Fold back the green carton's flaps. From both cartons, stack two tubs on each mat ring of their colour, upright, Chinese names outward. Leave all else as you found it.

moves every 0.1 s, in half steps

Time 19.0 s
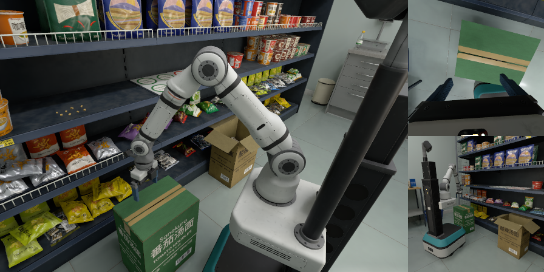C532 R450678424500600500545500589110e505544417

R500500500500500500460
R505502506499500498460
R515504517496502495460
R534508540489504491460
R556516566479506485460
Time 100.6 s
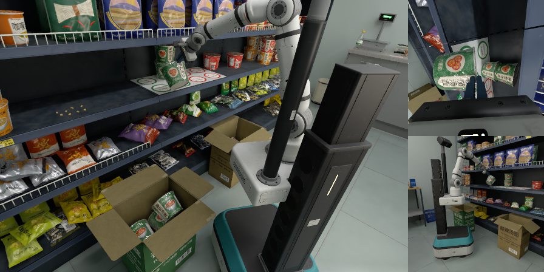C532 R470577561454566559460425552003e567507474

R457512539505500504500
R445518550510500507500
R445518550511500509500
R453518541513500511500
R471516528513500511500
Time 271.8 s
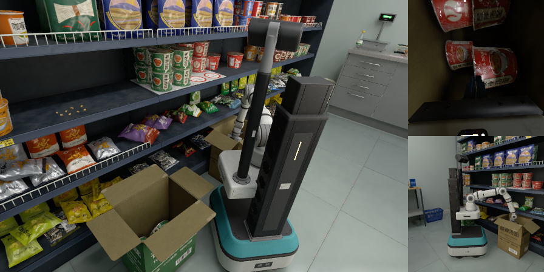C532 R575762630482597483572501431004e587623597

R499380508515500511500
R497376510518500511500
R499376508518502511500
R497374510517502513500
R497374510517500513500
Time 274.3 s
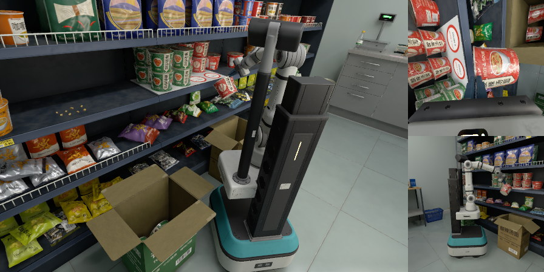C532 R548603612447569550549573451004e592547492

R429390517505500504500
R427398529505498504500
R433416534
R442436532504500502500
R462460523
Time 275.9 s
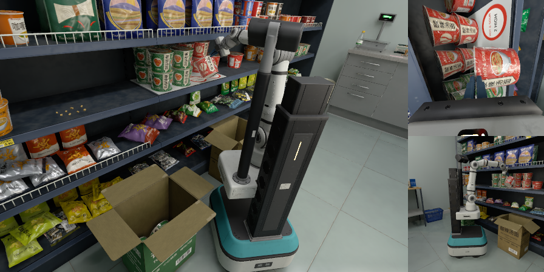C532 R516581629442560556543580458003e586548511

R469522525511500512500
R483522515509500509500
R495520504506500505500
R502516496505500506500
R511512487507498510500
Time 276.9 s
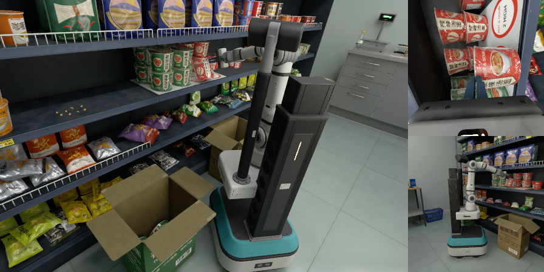C532 R517589627432532566523595478004e589547504

R522532476517498520500
R522532476518500521500
R521528482517502520500
R517522490517500517500
R500514507513498511500
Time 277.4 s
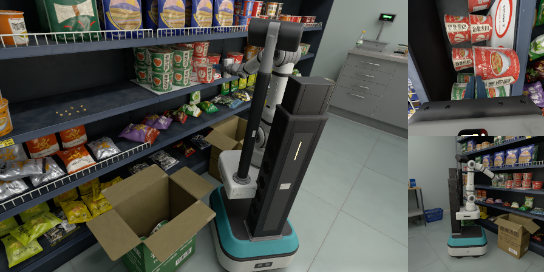C532 R523596621428508569506600494003e589547503

R483508525508496507500
R467504539502490503500
R461502548501484502500
R465506548501484502500
R471510538504488505500
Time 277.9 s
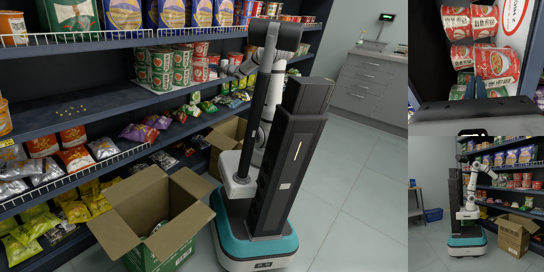C532 R516597631421503562503600498003e585549518

R482510523504492505500
R491508511504496505500
hold
R500502503
hold
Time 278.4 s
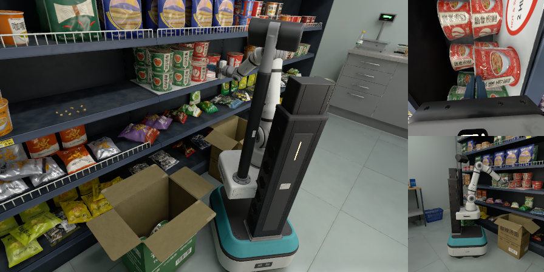C532 R513599634419499559499600500003e583551524

hold
R498502501500502500513
hold
hold
hold
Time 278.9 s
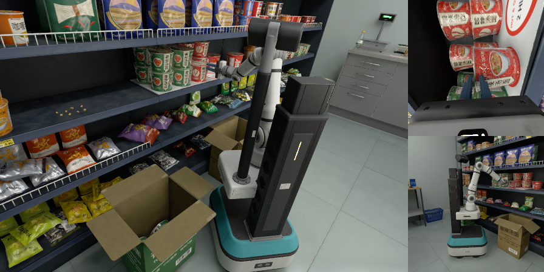C532 R513599634419499559499600501016e583551524

R503500498
R506498495
R518496487
R534490475499498498500
R541502465494494495540
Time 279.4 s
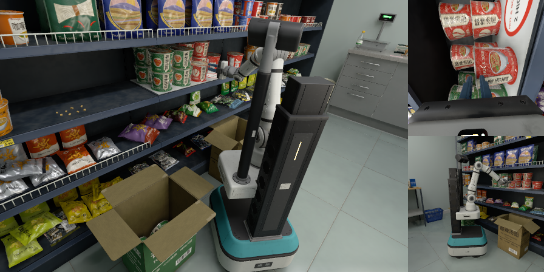C532 R517598632419499559499600500016e585550521

R535526460485490489540
R523570464472484478540
R514608472460480469540
R514634485454480464540
R521642492453484463540
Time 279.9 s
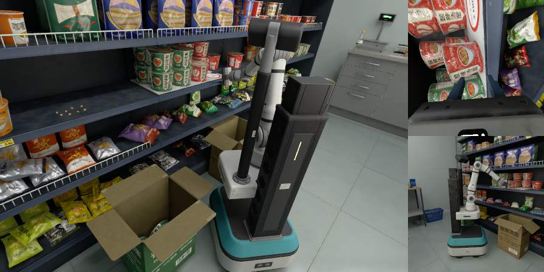C532 R523619624415530543521595475056e586550522

R534640500456490460540
R544638505459494461540
R551634512462496461536
R559630516466498460500
R563626518469500461500
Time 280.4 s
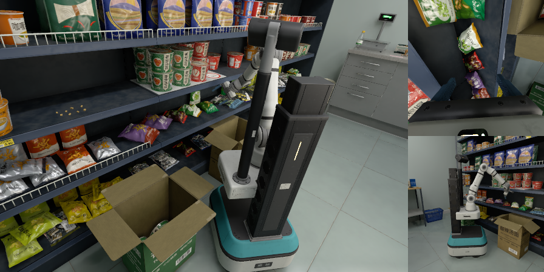C532 R535654626431569521552567447101e585557541

R565622522473502463500
R568620525476502463500
R570618525478504464500
R572616527481504464500
R571614530482504466500
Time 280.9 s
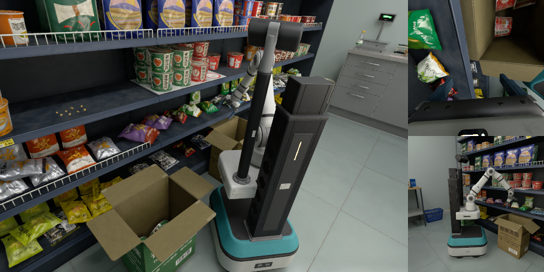C532 R553685632457590505567535434110e584569562

R567614528485504469500
R565614524489504471500
R551614519494502478500
R532614514497500485500
R516614505499500491500
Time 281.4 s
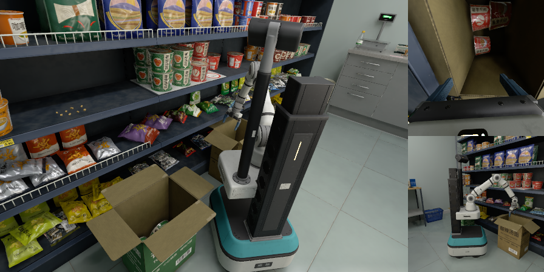C532 R567715638478597496570513430110e584588580

R506612501
R500612500
R499612498
R499612498
R499612498
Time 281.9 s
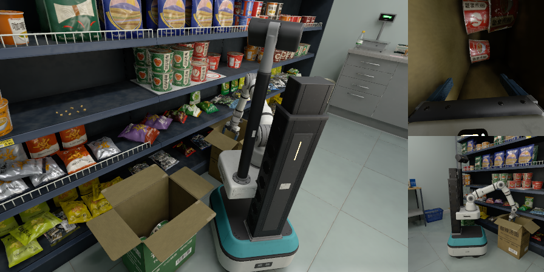C532 R568745639479598496570512430110e583609592

R500612500
R502612499
R502610499
R500604500
R500582500
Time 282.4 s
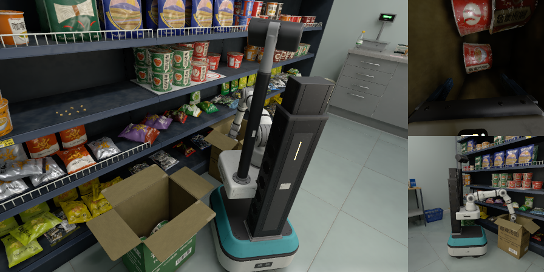C532 R568774639479598495570512430110e583634598

R499552498
R500526500
hold
hold
hold
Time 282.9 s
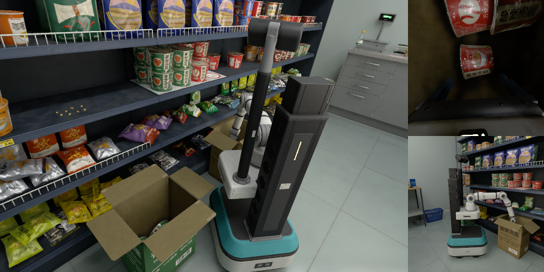C532 R568782638479598496570512430110e583641599

hold
R501512502
R500530503
R498550504
R496560505499498498500
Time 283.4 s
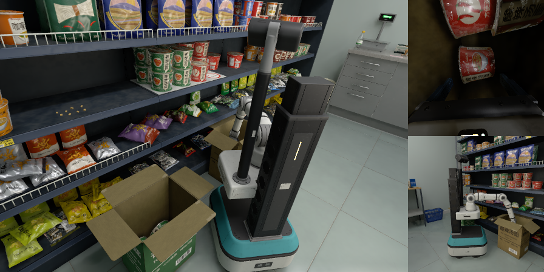C532 R568789639479598496571512430110e583647599

R494558502
R493548500
R493538498
R493532498
R494520499
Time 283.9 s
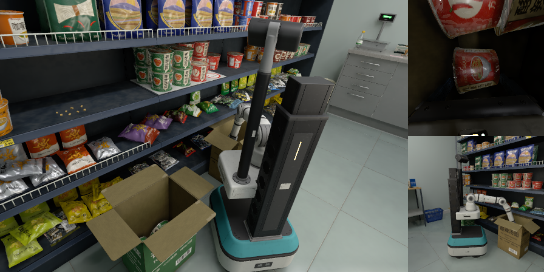C532 R566800639480598495571511431110e581660598

R497510500
hold
hold
R500500500500500500460
R500500500500500500460
R500500500500500500460
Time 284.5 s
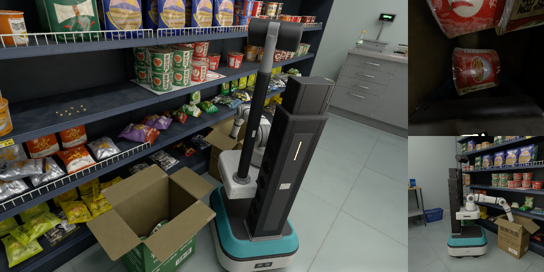C532 R566801639480598495571511431104e581662598

R502498499500500500460
R502498499500500500460
R502500499500500500460
R500500500500500500460
R500500500500500500460
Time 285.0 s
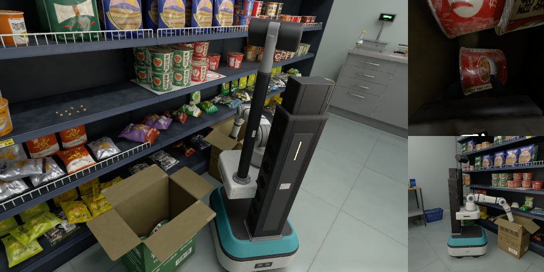C532 R566800639480598495571511431061e581661598

R499504498500500500460
R499506498500500500460
hold
hold
hold
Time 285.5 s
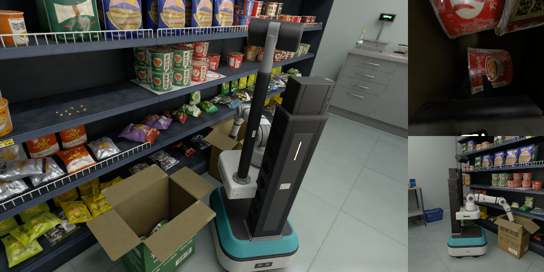C532 R566799640481598495571510430024e581661598

hold
hold
hold
hold
hold
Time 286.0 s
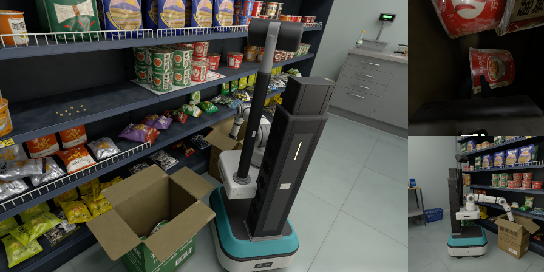C532 R565799640481598495571511431020e581660598

hold
hold
hold
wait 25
R501514494501500502504
hold
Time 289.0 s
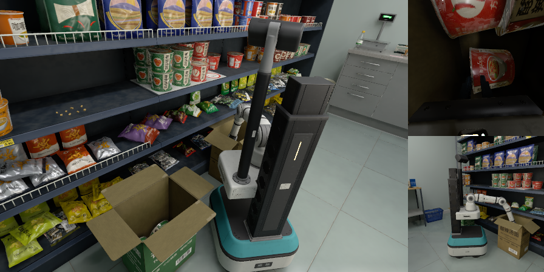C532 R566799640480598495571511430020e581660598

R501514494500500500490
R501514494500500500500
hold
R501512494
R501512492500500500496
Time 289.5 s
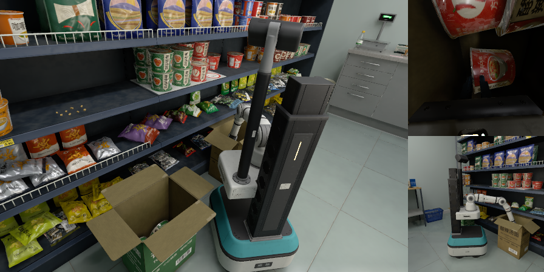C532 R566799640480598495571511430016e581660598

R501510492
R501508492
R502506493
hold
R502504493
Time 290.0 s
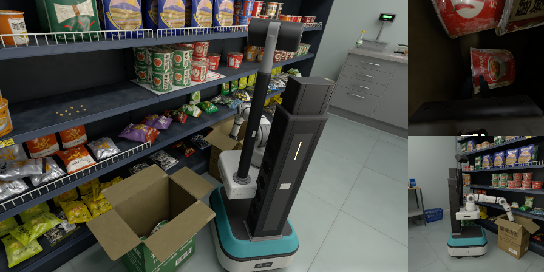C532 R566798640480598495571511430016e581659598

R502502493
R502500496
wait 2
R500504497
R500506497
R500508497
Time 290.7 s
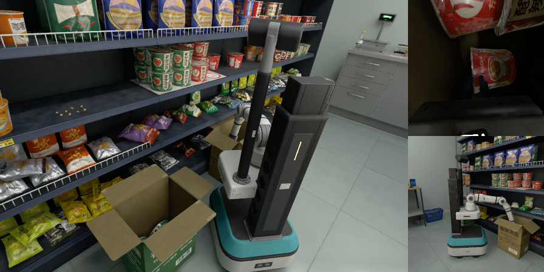C532 R566798639480598495571511430014e581659599

hold
hold
R499506496500500500486
hold
hold
hold
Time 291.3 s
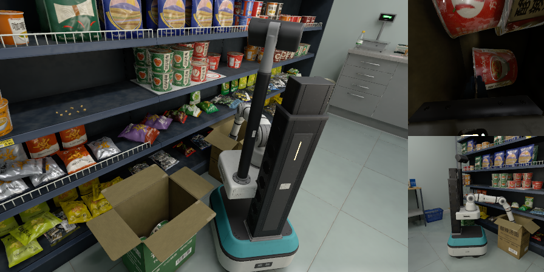C532 R566798640480598496571512430003e581659599

hold
hold
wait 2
R502510496
R502506496
R504494495500500500500
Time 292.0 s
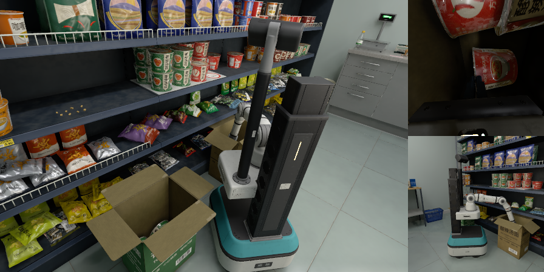C532 R566797640479598495571512430004e581658599

R505476494502500503500
R506452495509500509500
R508432497512500513500
R512422493516500515500
R518414494518500514500
